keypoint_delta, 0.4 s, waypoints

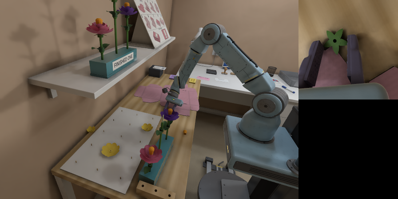R 130 526 809, -42 70 -57, -80 1 60, 36. Base. Camera 535, 3 50 87, 100 -6 0

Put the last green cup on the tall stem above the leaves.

R508374405467508524490507535
